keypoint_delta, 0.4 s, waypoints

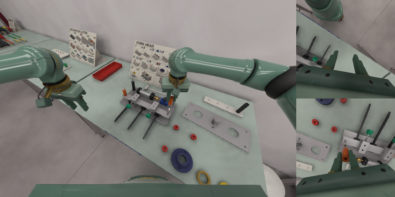R 118 381 328, 0 100 0, -100 0 0, 21. L -300 350 256, -1 100 -1, -99 0 15, 46. Base. Head 0 49. Camera 554, 0 75 66, 100 0 0

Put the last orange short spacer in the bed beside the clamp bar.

R500502490477500500519500501 L500500500 B500500500
